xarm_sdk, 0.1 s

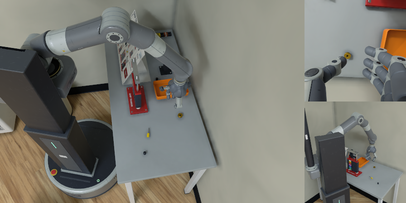R 184 -609 879, 0 2 -100, 94 35 1, 39, tips 0 -32 176, 30 30 178, 0 30 178, -30 30 178. Base. Camera -561 -576 1981, 54 7 -84, 17 -99 3
arm.set_servo_cartesian([183.5, -609.0, 878.7, 179.7, -1.0, 110.4])
arm.set_gripper_position(219)
arm.move_thumb(0.0, -32.5, 175.8)
arm.move_index(30.3, 30.2, 178.2)
arm.move_middle(0.0, 30.0, 177.8)
arm.move_ring(-30.3, 30.4, 177.6)
base.move(0.0, 0.0, 0.0)

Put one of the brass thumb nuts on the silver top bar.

arm.set_servo_cartesian([172.0, -641.8, 836.5, 180.1, -0.1, 120.4])
arm.set_gripper_position(218)
arm.move_thumb(0.0, -32.2, 175.9)
arm.move_index(30.3, 29.5, 178.1)
arm.move_middle(0.0, 29.9, 177.9)
arm.move_ring(-30.3, 30.3, 177.5)
